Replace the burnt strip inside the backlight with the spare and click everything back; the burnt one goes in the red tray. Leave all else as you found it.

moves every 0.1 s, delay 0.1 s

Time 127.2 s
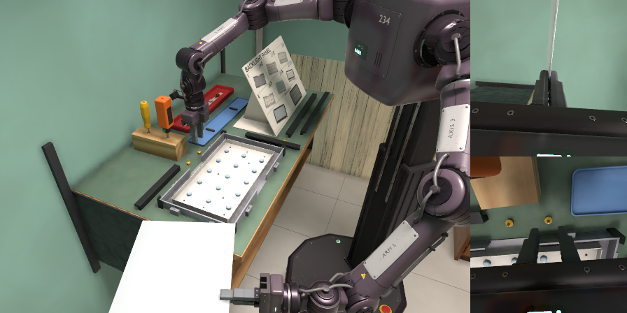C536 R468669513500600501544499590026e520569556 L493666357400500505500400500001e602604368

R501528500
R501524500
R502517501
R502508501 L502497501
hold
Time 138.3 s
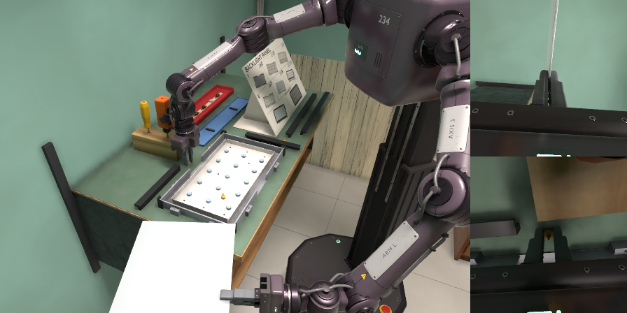C536 R460682496500600500544500590013e517579530 L493666357400500505500400500001e602604368

R504472501499499500500e495483509
R506470499500497499500e497482507
R510475496500493500500e496487506
R515484493500489500500
R519490491500486500500
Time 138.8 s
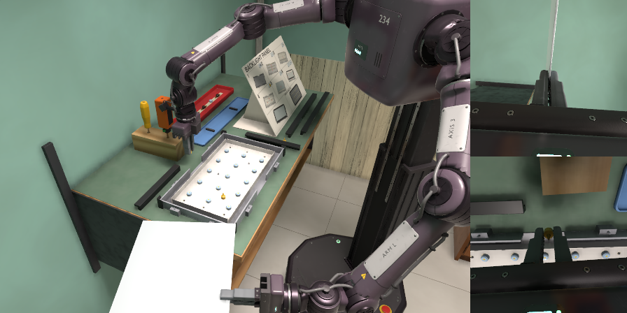C536 R462669495500600500539500592013e516571538 L493666357400500505500400500001e602604368

R521494490500484499500
R522497490500483499500
R522498489500483500500
R521499489500483500500
R521500489499484500500
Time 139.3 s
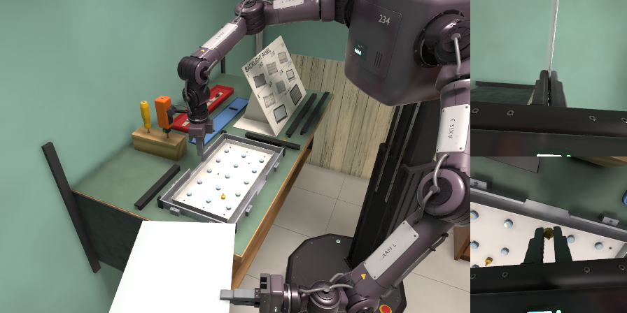C536 R474666488500600500506500600013e516569542 L493666357400500505500400500001e602604368

R521500489499484500500
R521502490500484500500
R519504491500485500500
R517508492500487500500e499500493
R513514494500490500500
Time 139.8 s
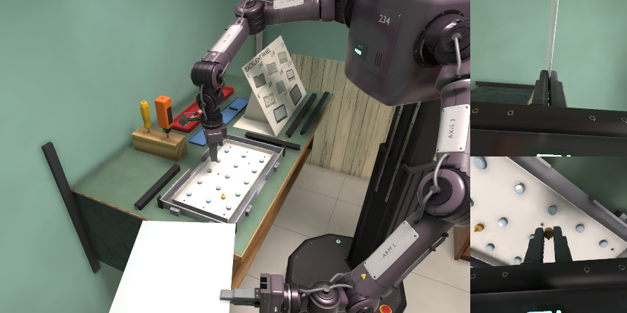C536 R484668482500600500476500597013e516569543 L493666357400500505500400500001e602604368

R509518496500493500500
R506519498
R502516501
R501509501
hold
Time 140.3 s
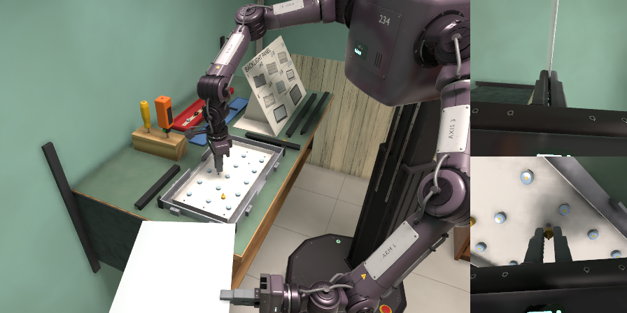C536 R487677480500600500468500595013e516572539 L493666357400500505500400500001e602604368

hold
hold
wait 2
R500500502
hold
hold
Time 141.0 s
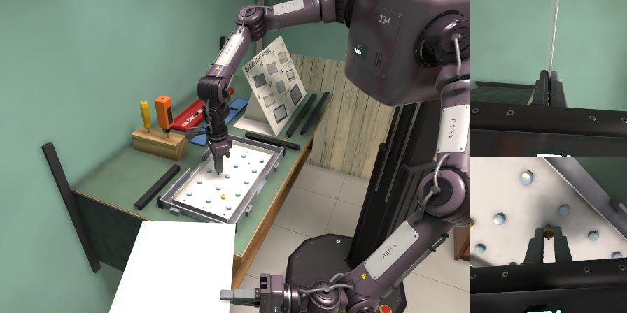C536 R487677480500600500468500595013e516573539 L493666357400500505500400500001e602604368

R501499501
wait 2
R500503501
R500507501499499500500
R501508501
R501507501
R501504502
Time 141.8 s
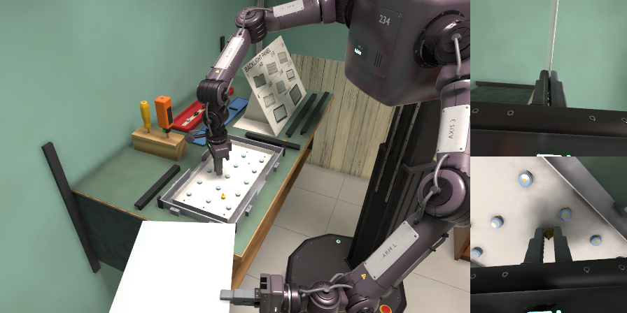C536 R487680480500600499467501594013e516574538 L493666357400500505500400500001e602604368

hold
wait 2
R501501502
R501499502
hold
hold
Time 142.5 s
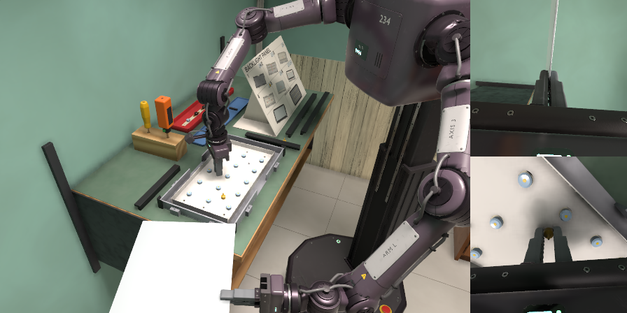C536 R487680480500600499467501594013e516575538 L493666357400500505500400500001e602604368

hold
hold
R501500502500500500515
R501500502500500500513
hold
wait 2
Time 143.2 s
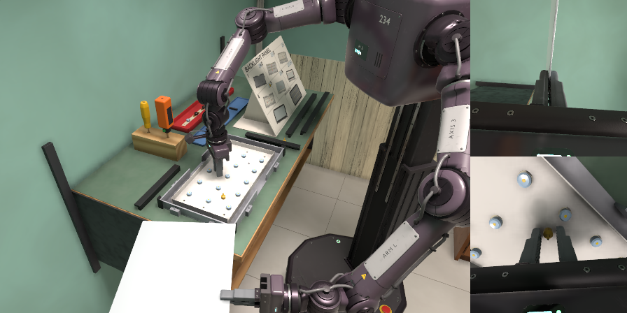C536 R487681480500600500467500594026e517575538 L493666357400500505500400500001e602604368

hold
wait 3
R501488501
R502477501
R503472503
R506471505500498500500e498484508
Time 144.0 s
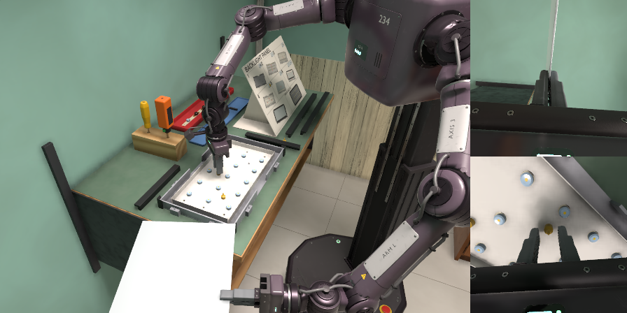C536 R487676480500600499467501594026e516572540 L493666357400500505500400500001e602604368

R513475511500495500500e500484515
R522482518500493500500
R530488525500490500500
R536491530500487500500
R540496533500486499500
